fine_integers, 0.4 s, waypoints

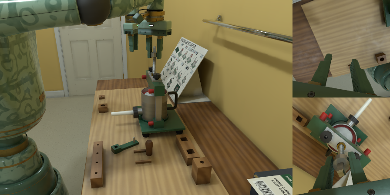R 569 -2 296, 0 0 -100, -79 61 0, 27. L 524 298 265, 0 0 -100, -52 -85 0, 36. Base. Camera 412 -822 485, 14 91 -39, 99 -15 -1
56911,-244,29633,13886,-28158,17,2722,52376,29814,26527,30237,-8475,31,3581,0,0,0

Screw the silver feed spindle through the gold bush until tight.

56907,-246,29700,546,-31434,13,2330,52323,29838,26554,30236,-8475,33,3581,19,-1,1
